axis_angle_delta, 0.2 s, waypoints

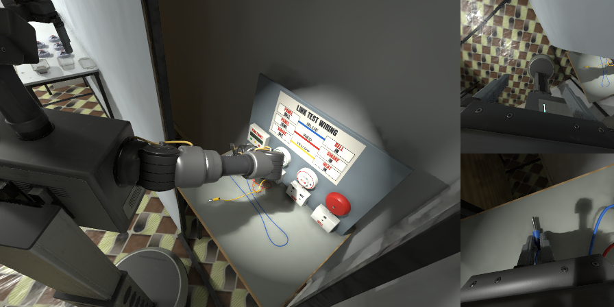R 544 -406 887, 39 31 -87, 62 -78 1, 13. L 356 168 1539, 0 0 -100, 0 -100 0, 110. Base. Camera -262 -444 1842, 69 3 -72, 13 -99 9

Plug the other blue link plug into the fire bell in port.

right position: -0.4 -0.4 3.0; rotation: 0.20 0.41 -0.89 1.1; gripper: 0.0
left position: 0.0 0.0 0.0
base: 0.0 0.0 0.0
